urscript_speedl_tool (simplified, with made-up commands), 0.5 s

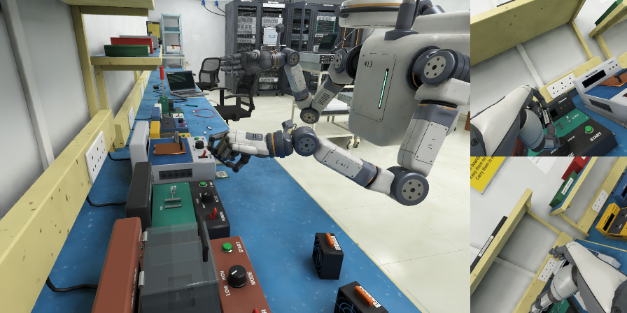R 8 50 977, -52 1 -85, -84 15 52, 96, tips 15 -12 123, 21 106 124, 4 106 125, -13 107 122, -28 104 102. L -39 282 660, -65 74 17, 75 65 4, 22, tips 17 -21 107, 17 -72 107, 6 -45 63, -10 -42 56, -22 -42 51. Camera 428, 1 38 93, 100 -2 0

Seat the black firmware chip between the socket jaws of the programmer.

right: speedl(in_tool([0.000, 0.000, 0.000, 0.00, 0.00, 0.00]), a=5)
right: rq_move(0)
right: set_thumb([0.000, 0.000, 0.000])
right: set_index([0.000, 0.000, 0.000])
right: set_middle([0.000, 0.000, 0.000])
right: set_ring([0.000, 0.000, 0.000])
right: set_little([0.000, 0.000, 0.000])
left: speedl(in_tool([-0.064, -0.058, 0.155, -0.51, 0.11, -0.41]), a=5)
left: rq_move(237)
left: set_thumb([0.000, 0.000, 0.000])
left: set_index([0.000, 0.000, 0.000])
left: set_middle([0.000, 0.000, 0.000])
left: set_ring([0.000, 0.000, 0.000])
left: set_little([0.000, 0.000, 0.000])
